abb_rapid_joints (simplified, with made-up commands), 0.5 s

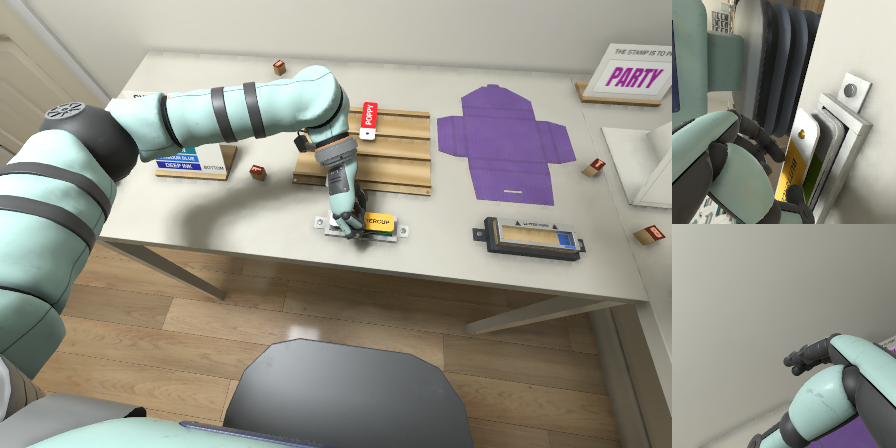R joints 87 85 -38 143 -156 93 -60, 488 -148 352, 58 70 -42, 78 -62 3, 81, tips 13 -10 103, 18 89 104, 3 90 105. L joints 80 42 -69 95 153 -93 -103, 402 3 30, -4 -55 -84, 100 -2 -3, 16, tips 14 -19 91, 14 -58 92, 5 -37 59. Torso joints 166. Base. Camera 183 9 458, 44 9 -90, 13 -99 -3
T_ROB_R: MoveAbsJ [87.2,84.7,-37.5,143.3,-155.7,92.7,-59.8], v10, fine, tool0;
T_ROB_R: g_MoveTo 80.6;
T_ROB_R: Set_thumb [12.6,-10.3,103.3];
T_ROB_R: Set_index [17.8,89.0,104.3];
T_ROB_R: Set_middle [3.4,89.6,105.3];
T_ROB_L: MoveAbsJ [79.8,41.5,-69.2,94.8,153.1,-93.1,-102.7], v10, fine, tool0;
T_ROB_L: g_MoveTo 15.6;
T_ROB_L: Set_thumb [13.8,-19.1,90.7];
T_ROB_L: Set_index [14.0,-57.9,92.0];
T_ROB_L: Set_middle [5.5,-36.6,58.8];
Set_torso [165.7];
Set_base [0.0,0.0,0.0];

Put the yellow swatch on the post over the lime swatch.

T_ROB_L: MoveAbsJ [78.5,40.9,-69.4,94.0,151.8,-92.8,-103.5], v30, fine, tool0;
T_ROB_L: g_MoveTo 15.3;
T_ROB_L: Set_thumb [14.2,-18.7,90.7];
T_ROB_L: Set_index [14.0,-58.0,92.0];
T_ROB_L: Set_middle [5.5,-36.6,58.7];
Set_base [0.1,0.0,0.0];
